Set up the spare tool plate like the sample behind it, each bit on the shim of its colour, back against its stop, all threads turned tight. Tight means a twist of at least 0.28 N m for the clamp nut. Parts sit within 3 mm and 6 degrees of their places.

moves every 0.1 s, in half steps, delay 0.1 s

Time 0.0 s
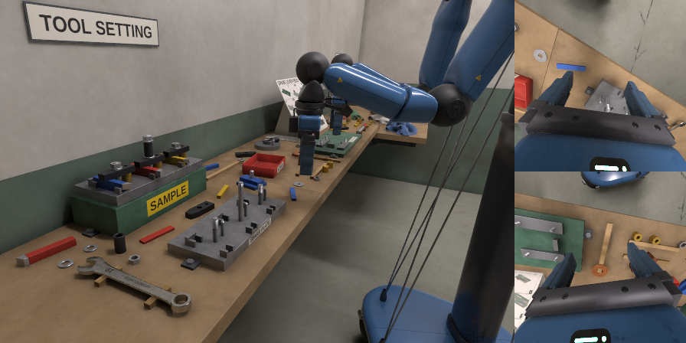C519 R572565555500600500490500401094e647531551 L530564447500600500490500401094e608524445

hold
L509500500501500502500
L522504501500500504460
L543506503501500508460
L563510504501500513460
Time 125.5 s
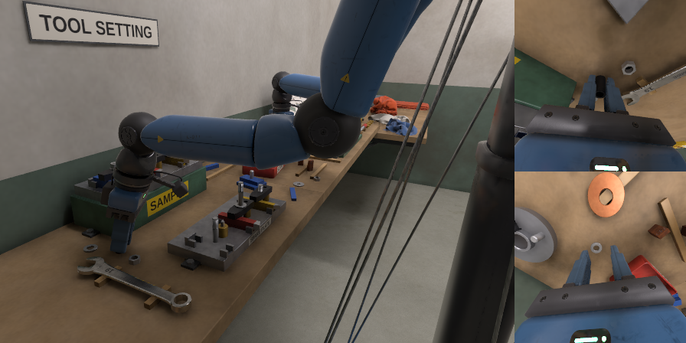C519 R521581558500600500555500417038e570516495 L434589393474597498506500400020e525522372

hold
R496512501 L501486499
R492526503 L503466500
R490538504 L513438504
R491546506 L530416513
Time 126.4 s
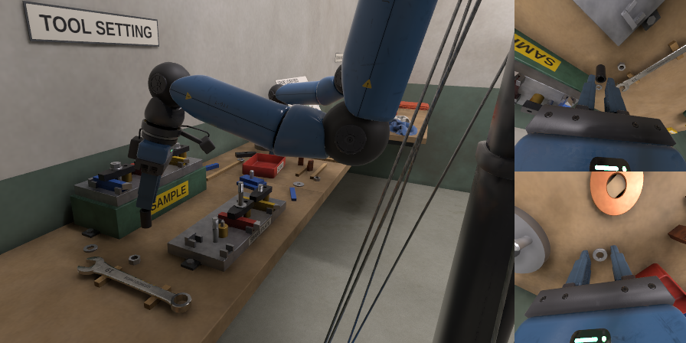C519 R519592559501600500555500417038e566513498 L449567399474597498506500400017e535525370

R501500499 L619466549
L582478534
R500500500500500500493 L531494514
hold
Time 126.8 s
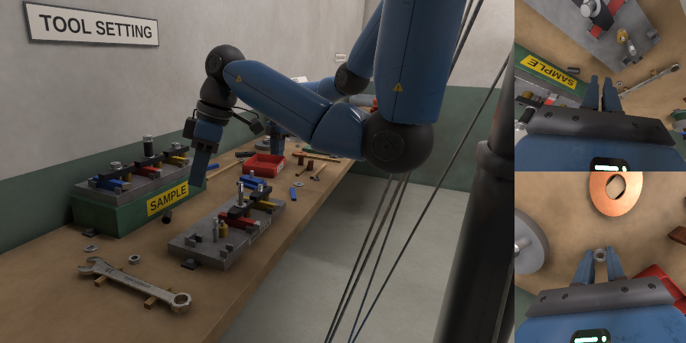C519 R519592559500600500555500417024e566513498 L469561407473596498506500400014e548525365

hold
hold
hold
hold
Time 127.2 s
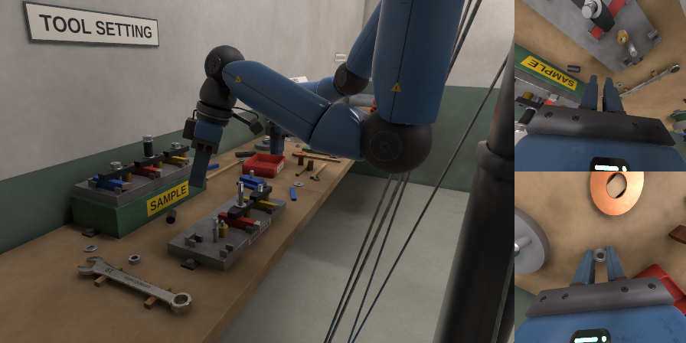C519 R519592559501600500555500417024e566513498 L469561407474597498506500400015e548525365

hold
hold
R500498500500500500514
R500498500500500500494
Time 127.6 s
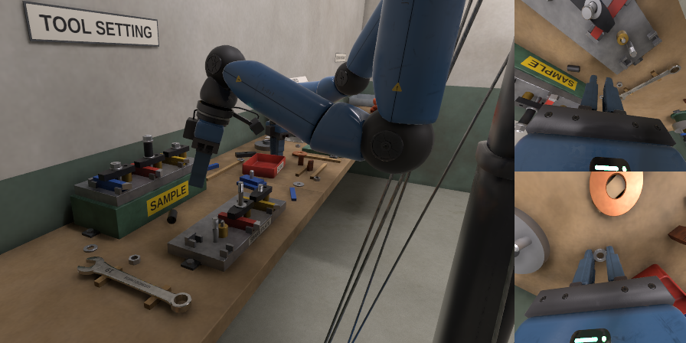C519 R519592559501600500555500417024e566513498 L469561407474597498506500400015e548525365

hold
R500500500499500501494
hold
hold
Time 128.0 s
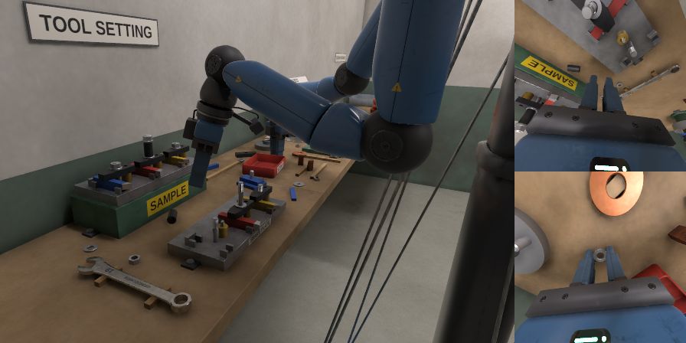C519 R519592559500600500555500417024e566513498 L469561407474597498506500400015e548525365

hold
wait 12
R500486500 L494502506500510503500
R500470500 L486506511500522506518
R500446500 L474512520501542510500
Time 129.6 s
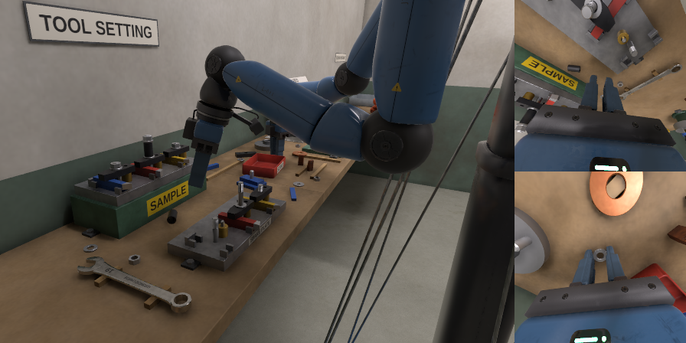C519 R519591559500600499555500417024e567513498 L469561408473596499504500400015e548525365

R500426500 L466516528503560514500
R500426500 L466518531504568516500
R501436499 L470516530507570516500
R500454500 L476512527507562513500
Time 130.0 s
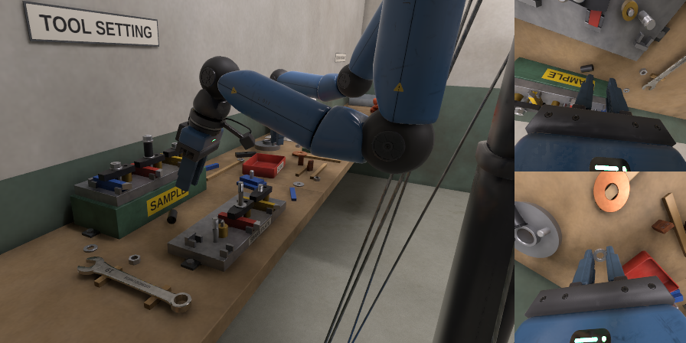C519 R519577559500600500555500417024e568514496 L462565414467594513464500407033e548525364

R500472500 L479510524508556511500
R500488500 L479514527511564511500
L474520531513572513500
L473526532514574511500
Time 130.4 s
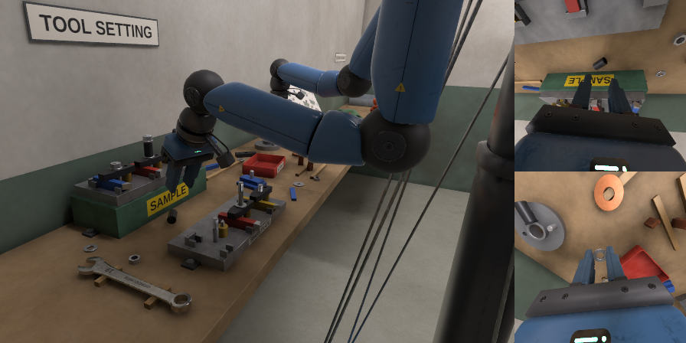C519 R519570559500600499555500417024e568514496 L457568420470589535425501434033e546525365

L476530530516570507500
L481534524513554504500
L487534515506536503500
L496530507501518501500
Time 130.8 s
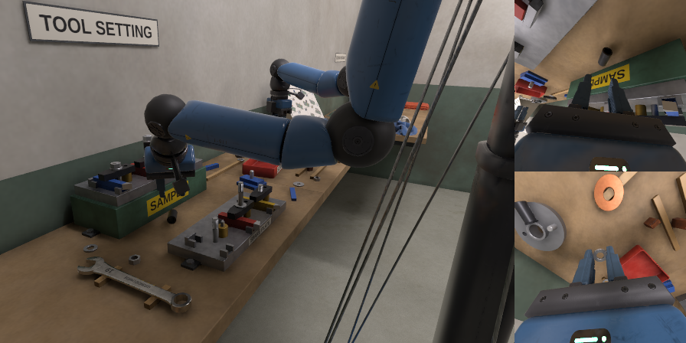C519 R519570559500600499555500417024e568514496 L452575426488583555402500478033e535525369

L500520503501506501500
L503510500
L501502499500500500500
hold
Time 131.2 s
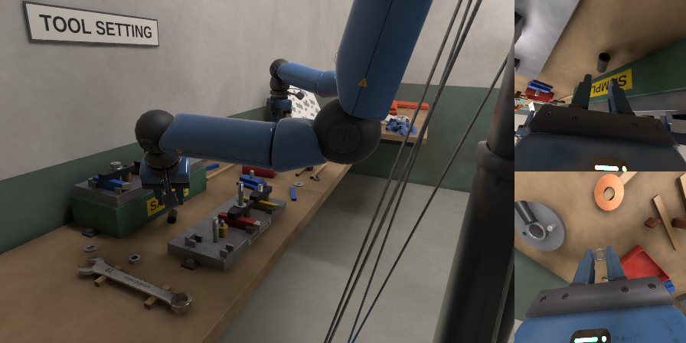C519 R519570559500600499555500417024e568514496 L451580427492582557401500486033e532524370

hold
hold
L500512500
L500526500
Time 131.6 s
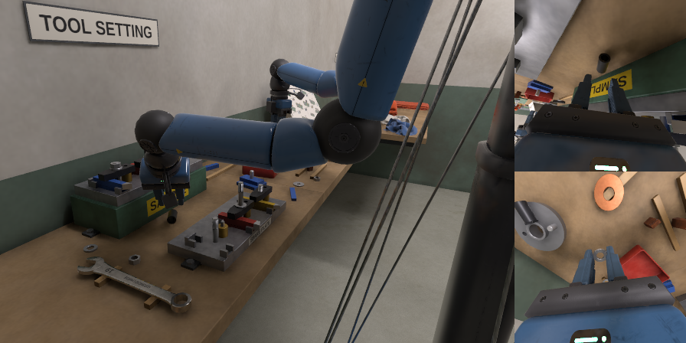C519 R519570559500600499555500417024e568514496 L451580427492582557401500486033e532524370

L500536500
L500538500
L500532500
L500520500
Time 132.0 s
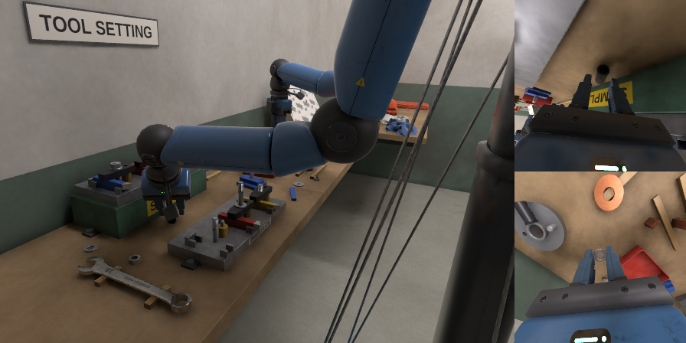C519 R519570559500600499555500417024e568514496 L451587427492582557401500486033e531524370

L501508499
L501502499
L501500499500500500479
hold
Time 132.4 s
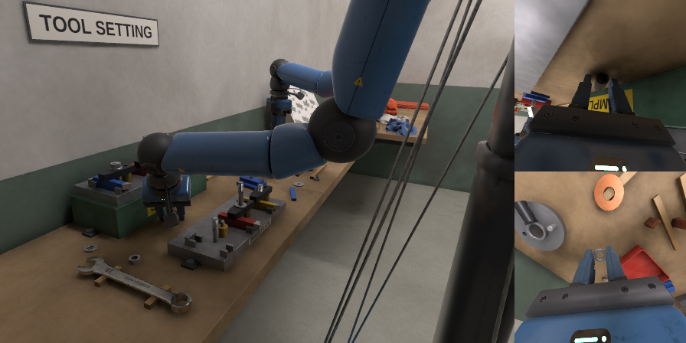C519 R519570559500600499555500417024e568514496 L451590427492582557401500487033e530524370

hold
hold
hold
hold
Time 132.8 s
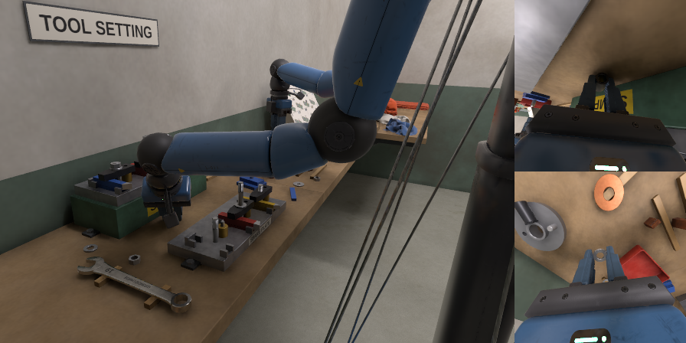C519 R519570559500600499555500417024e568514496 L451590427492582557401500487020e530524370

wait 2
L500486500
L500472500497500500500
L504466499477508500500
L509466494458518500500
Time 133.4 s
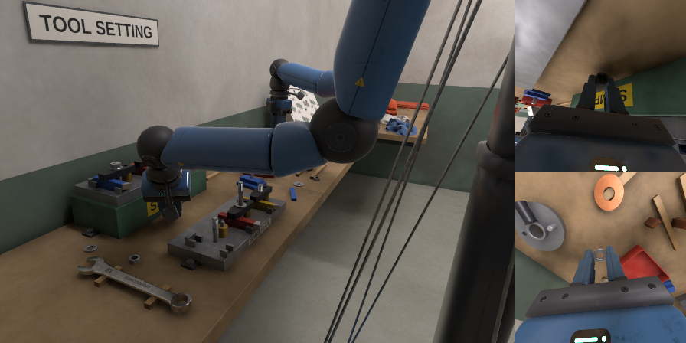C519 R519570559500600499555500417024e568514496 L451586427493584554401500487020e531524370

L510462490438526503500
L510458487424534508500
L506464489421542514500
L501476490424548517500
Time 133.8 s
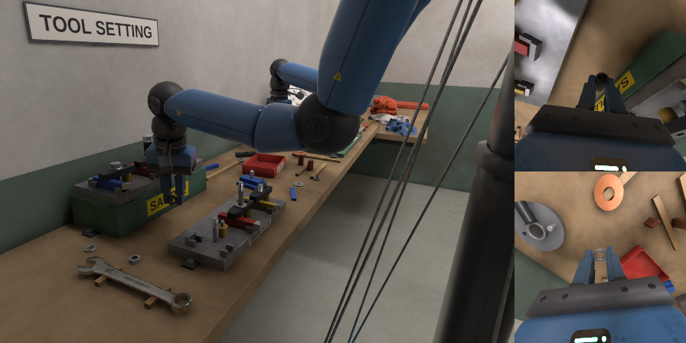C519 R519570559500600500555500417024e568514496 L453578425495599510401494511020e526522377

L499492493428552521500
L497502497429552525500
L494514503431546529500
L491522506435540534500
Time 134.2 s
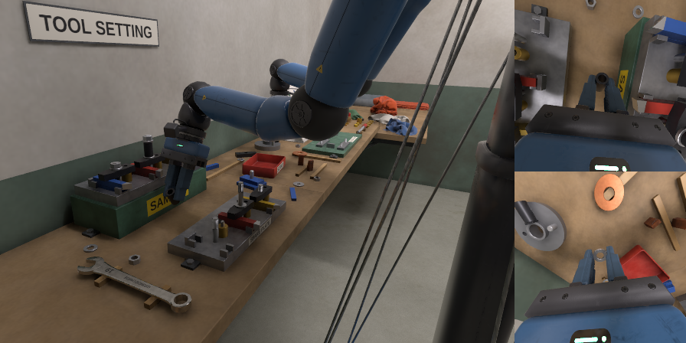C519 R519570559500600500555500417024e568514496 L453577424473588462414495550020e524520387

L491528508445528532500
L491530508459514527500
L493526507474506517500
L497520503489502508500
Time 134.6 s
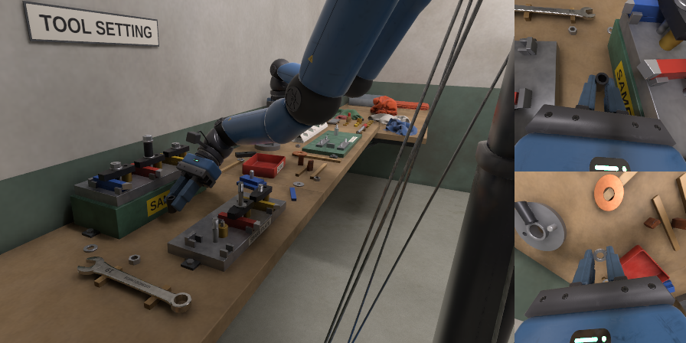C519 R519570559500600500555500417024e568514496 L451583425448560440425500566020e523516399

L501512499
L503504497500500500500
hold
hold
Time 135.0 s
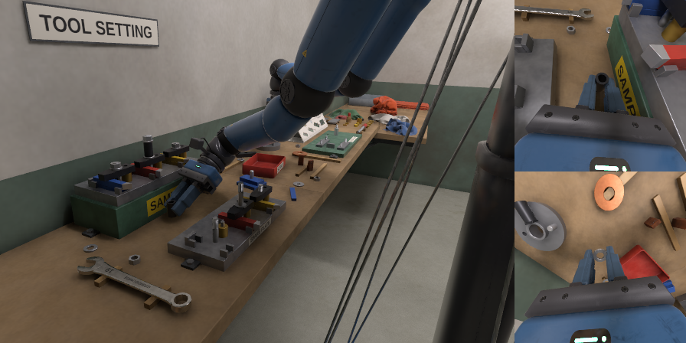C519 R519570559500600499555500417024e568514496 L451585425446557439425500566020e521513403

hold
hold
hold
L500500500
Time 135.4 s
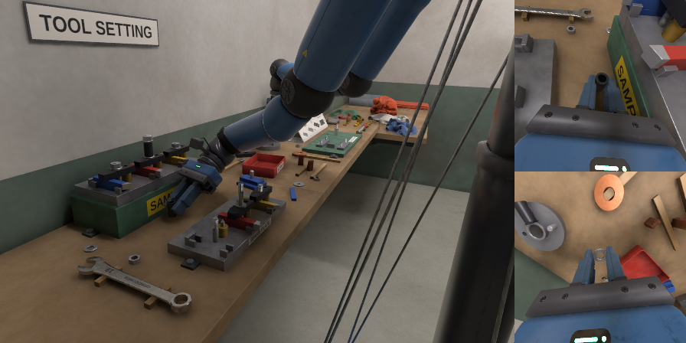C519 R519570559500600499555500417024e568514496 L451585426446557439425500566020e521513403

L501504499
L501508499
L500510500
L500510503
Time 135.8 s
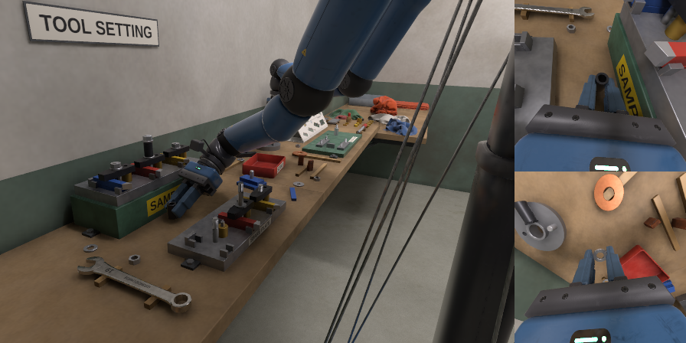C519 R519570559500600499555500417024e568514496 L451587425446557439425500566020e521513404

L500510500
L501508499
hold
hold
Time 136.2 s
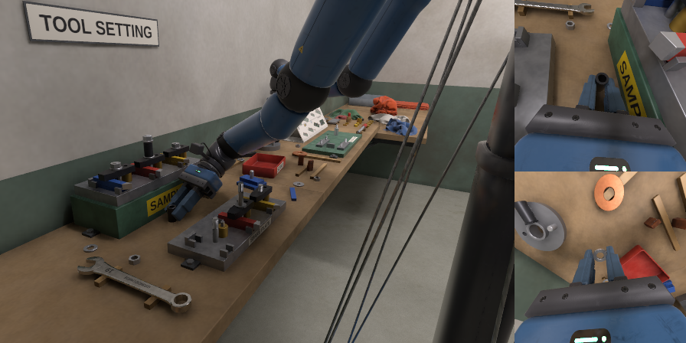C519 R519570559500600499555500417024e568514496 L451589426446557438425500566020e520511406

L500498500
hold
hold
hold
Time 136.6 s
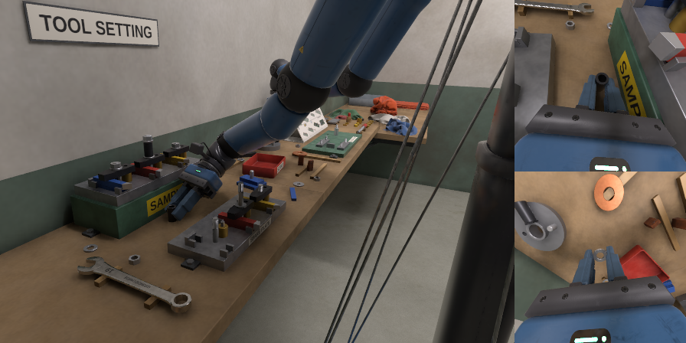C519 R519570559500600499555500417024e568514496 L451588426446558439425500566020e520511406

L501500499500500500513
hold
hold
hold
hold
